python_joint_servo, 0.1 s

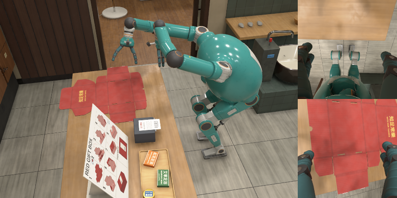R joints 132 41 -50 63 90 -90 51, 669 13 169, 24 44 -87, 97 -2 26, 126, tips 0 -75 146, 12 74 147, -12 74 147. L joints 151 47 -76 97 -61 99 -4, 439 -6 146, 0 0 -100, 0 -100 0, 126, tips 0 75 145, 12 -74 147, -12 -74 147. Torso joints 235. Base. Camera 642 1631 1218, -5 -76 -65, -99 10 -4
right.servo_j([2.300, 0.723, -0.880, 1.103, 1.572, -1.573, 0.885])
right.gripper.move(0.126)
right.move_thumb(0.000, -0.075, 0.146)
right.move_index(0.012, 0.074, 0.147)
right.move_middle(-0.012, 0.074, 0.147)
left.servo_j([2.640, 0.819, -1.320, 1.692, -1.068, 1.722, -0.066])
left.gripper.move(0.126)
left.move_thumb(0.000, 0.075, 0.145)
left.move_index(0.012, -0.074, 0.147)
left.move_middle(-0.012, -0.074, 0.147)
torso.move(0.235)
base.move(0.000, 0.000, 0.000)

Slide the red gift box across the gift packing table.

right.servo_j([2.284, 0.657, -0.840, 1.036, 1.563, -1.583, 0.880])
left.servo_j([2.638, 0.819, -1.320, 1.693, -1.069, 1.720, -0.066])
